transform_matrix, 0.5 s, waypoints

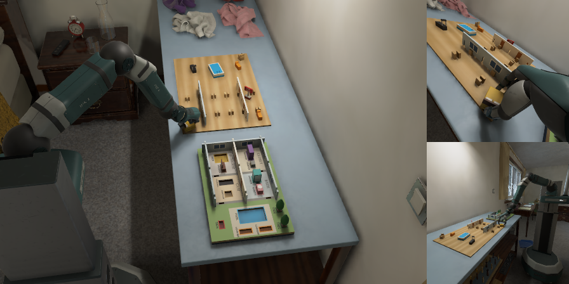R 512 -450 34, 30 10 -95, 34 -94 0, 29, tips 15 16 125, 15 77 126, 6 43 72. Base. Camera -725 -372 1214, 68 -10 -72, -14 -99 0
matrix: 0.892 0.342 0.296 0.512 0.326 -0.940 0.104 -0.450 0.314 0.004 -0.950 0.034; gripper: 0.029; thumb: 0.015 0.016 0.125; index: 0.015 0.077 0.126; middle: 0.006 0.043 0.072
base: 0.000 0.000 0.000

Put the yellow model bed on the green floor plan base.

matrix: 0.893 0.293 0.342 0.513 0.275 -0.956 0.099 -0.451 0.356 0.006 -0.934 0.034; gripper: 0.026; thumb: 0.015 0.018 0.125; index: 0.015 0.075 0.126
